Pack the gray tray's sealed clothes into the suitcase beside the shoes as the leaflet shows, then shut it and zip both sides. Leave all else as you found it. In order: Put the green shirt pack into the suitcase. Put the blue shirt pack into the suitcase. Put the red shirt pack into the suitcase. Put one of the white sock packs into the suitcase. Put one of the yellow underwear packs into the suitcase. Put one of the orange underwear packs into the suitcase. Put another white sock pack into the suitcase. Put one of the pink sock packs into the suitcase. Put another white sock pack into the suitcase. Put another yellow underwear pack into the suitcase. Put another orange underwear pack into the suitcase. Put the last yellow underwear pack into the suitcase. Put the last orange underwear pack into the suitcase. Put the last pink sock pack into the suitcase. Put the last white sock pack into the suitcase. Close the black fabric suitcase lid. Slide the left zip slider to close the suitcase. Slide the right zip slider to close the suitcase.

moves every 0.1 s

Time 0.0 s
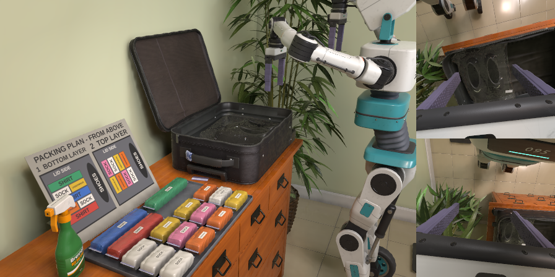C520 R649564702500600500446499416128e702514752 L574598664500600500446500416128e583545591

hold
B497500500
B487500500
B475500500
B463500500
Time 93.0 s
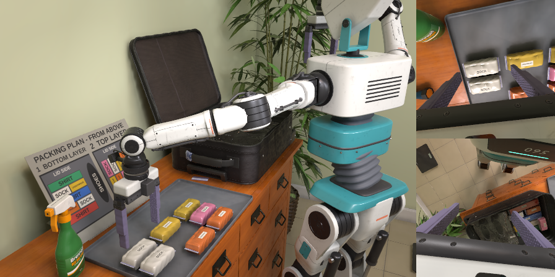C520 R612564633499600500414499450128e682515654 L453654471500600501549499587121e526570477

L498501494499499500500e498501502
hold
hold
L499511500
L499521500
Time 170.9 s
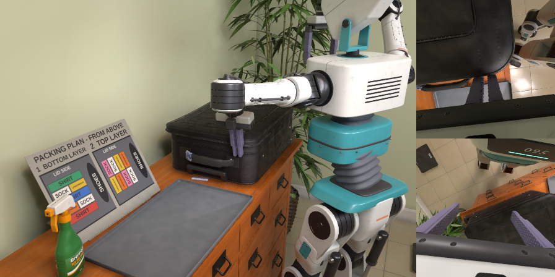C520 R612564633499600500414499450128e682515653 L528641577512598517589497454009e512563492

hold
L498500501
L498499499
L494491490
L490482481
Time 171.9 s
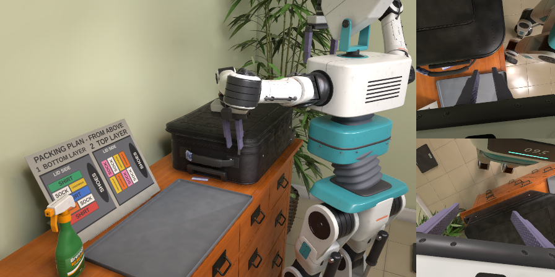C520 R612564633499600500414499450128e682515653 L524630569514598516588495454032e521558483

hold
hold
B500500505
B500500513
B500500523
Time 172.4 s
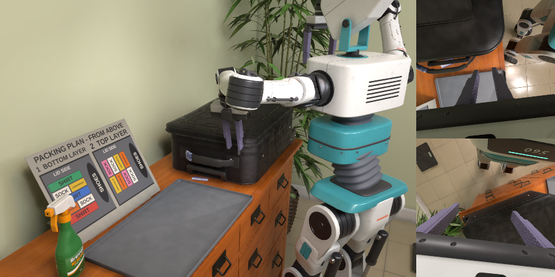C520 R610564633499600500415499447128e681515654 L524630566513598516590495456032e522558481

L500500499 B500500532
B500500541
B500500549
R499500500 B500500556
L500500499 B500500563
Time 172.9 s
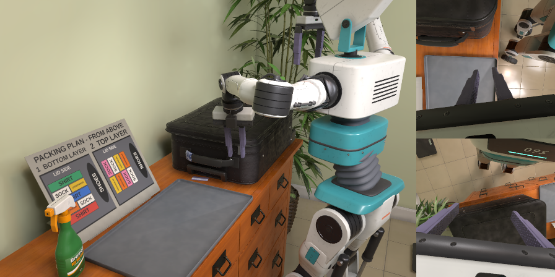C520 R597564628500600500426499433128e664515661 L525630547510598519596495473032e536558464

B500500568
R500500499 B500500573
B500500576
B500500579
B500500580
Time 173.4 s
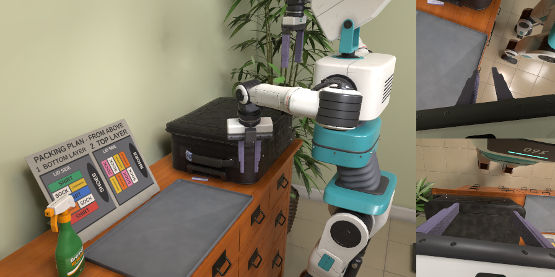C520 R578564615500600500448500415128e634515666 L533630517504598521600495502032e567558442

B500500580
B500500578
B500500576
B500500573
B500500569
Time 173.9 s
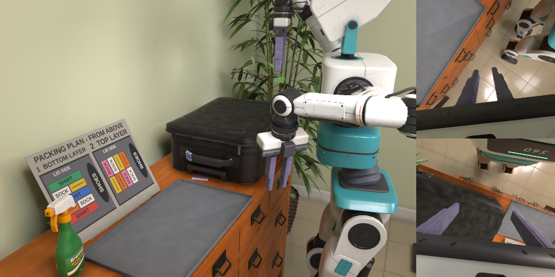C520 R564564598500600500475500403128e602515663 L549630490498598521595495530032e605558428

B500500564
B500500557
B500500550
B500500542
B500500534
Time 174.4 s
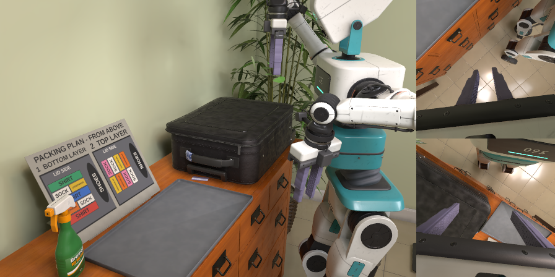C520 R558564584500600500494500400128e581515655 L564630476494598521587495548032e633558426

R500500501 L499500500 B500500525
B500500515
R500500501 L499500501
hold
hold
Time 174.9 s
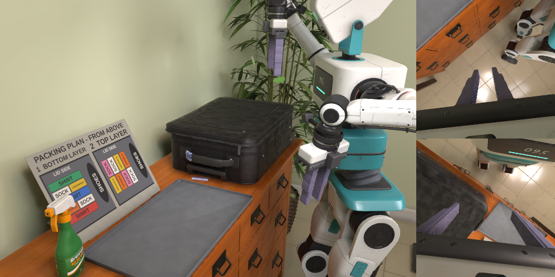C520 R557564582500600500498500400128e577515652 L567630473493598520586495552032e639558426

hold
hold
R496506515501506500495
R492512532501513500489
R490516543501516500500
R489518547502518501483e514515532
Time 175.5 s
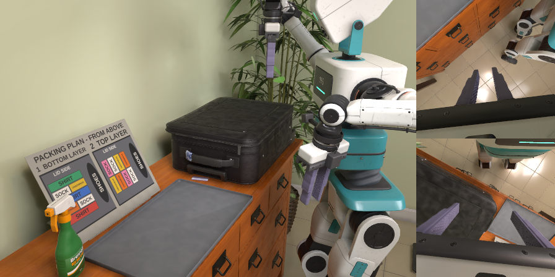C520 R555568591500600500486500401128e579520662 L567630473493598520586495552032e638558426

R489518547503519501500e515516531
R489518547503518500494e514518529
R488518547503518500500e514520527
R488518547503519501494e515521525
R489518547503519501500e515521523
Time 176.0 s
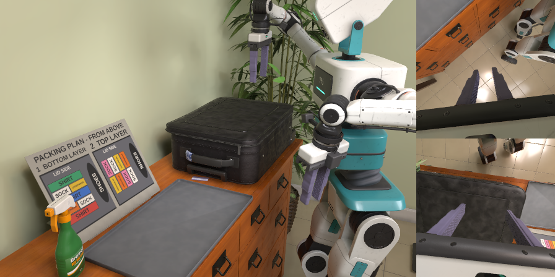C520 R548579620500600505449504414099e588530678 L567630473493598520586495552032e639558426

R488517547502519501494
R488517548503518501500
R488518548503518500494
R489518547503519500500
R489518547503519501494
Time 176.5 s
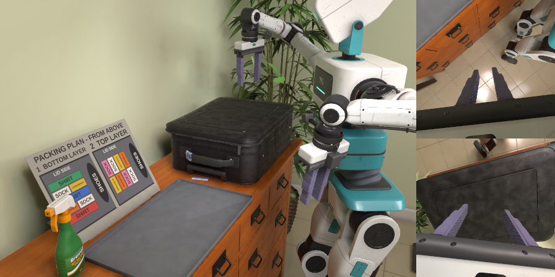C520 R542589646502600508422507438087e595543688 L567630473493598520586495552032e639558426

R489518547503518501500e512516510
R489518547503518501493e511513508
R489516547503519501500
R490516548503519501494
R491517549503518501500
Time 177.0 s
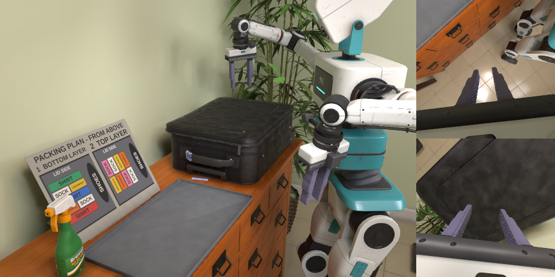C520 R537599672505599511405508470068e600552693 L567630473493598520586495552032e639558426

R492516549503518501494
R493515549503518502500
R494515550503518502493
R495514552503518502500e502503501
R497513554504517502494
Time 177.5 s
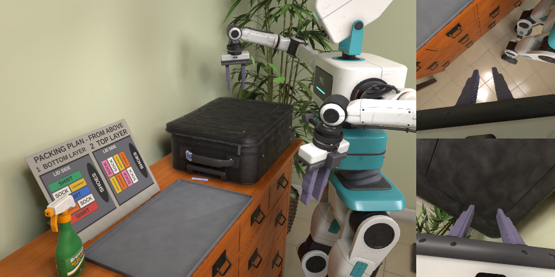C520 R535608700508599512400507505055e603557694 L567630473493598520586495552032e639558426

R500511555505517503500
R503510555504517503493
R505508555504517503500
R507508553504517502496
R506511547502514503500
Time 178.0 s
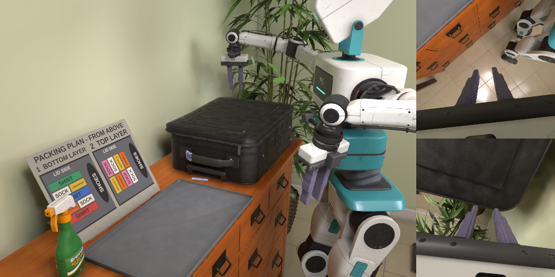C520 R538614730509598516407503537038e601559694 L567630473493598520586495552032e639558426

R504517538500511503500
R501524523497506504500
R497529510493501505497
R497532503491500506500
R496532501492500506500
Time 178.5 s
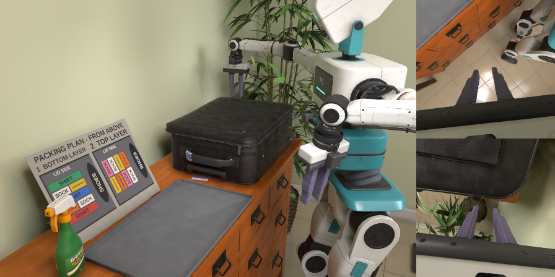C520 R539626741505600507412501547035e598563694 L567630473493598520586495552032e639558426

R497529500493500505500
R497524500493499504500
R498513500496499503500
R499504500
hold
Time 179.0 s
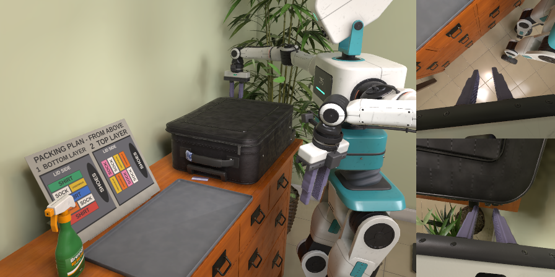C520 R538638741498600496411500546035e596566694 L567630473493598520586495552032e638558426

hold
R498504497500500500496
R497507494500500500495
R497507494
R498505496
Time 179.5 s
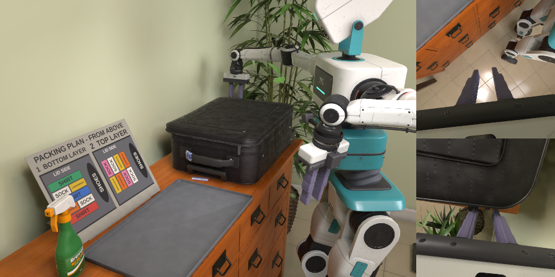C520 R537640739498600496411500546032e596567694 L567630473493598520586495552032e638558426

R499503498
hold
hold
R500500500500500500470
hold
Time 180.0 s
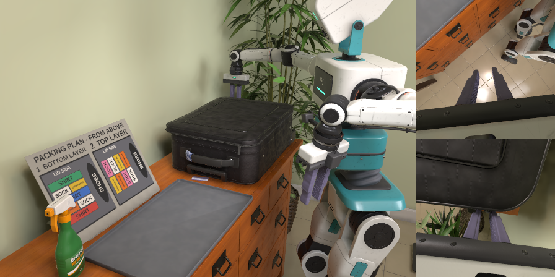C520 R537641739498600496411500546013e596567694 L567630473493598520586495552032e638558426

hold
hold
hold
R505500498
R511500494
R519500490
